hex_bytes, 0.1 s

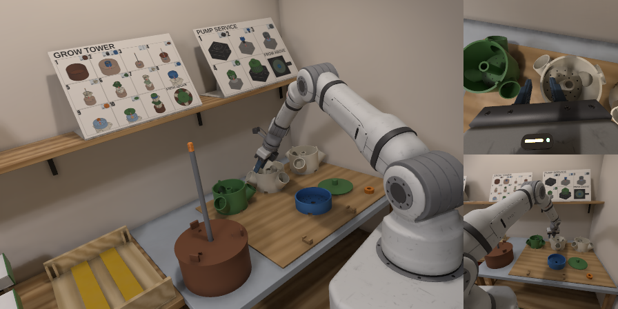R 31 567 1269, -43 85 32, 60 0 80, 36. Camera 698, -6 36 93, 99 16 0

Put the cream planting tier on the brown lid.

800800800800800800AB7
